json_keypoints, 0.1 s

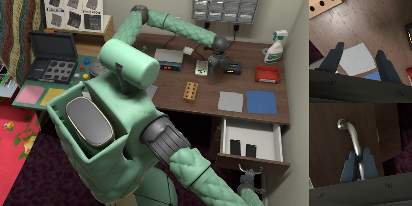R 543 -428 49, 77 33 -55, -43 -38 -82, 12. L 744 114 354, 0 0 -100, 100 0 0, 60. Base. Camera -247 -638 1673, 33 49 -81, 79 -62 -5
{"right": {"points": [451.3, -468.4, 114.9, 550.0, -422.5, 62.0, 536.5, -434.4, 36.0]}, "left": {"points": [743.9, 114.1, 474.2, 784.3, 114.4, 354.4, 704.0, 114.1, 354.1]}, "base": [0.0, 0.0, 0.000]}

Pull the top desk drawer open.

{"right": {"points": [445.0, -473.7, 115.4, 541.2, -430.0, 57.6, 532.7, -437.8, 41.1]}, "left": {"points": [743.6, 114.2, 474.4, 784.1, 114.4, 354.5, 703.8, 114.1, 354.3]}}
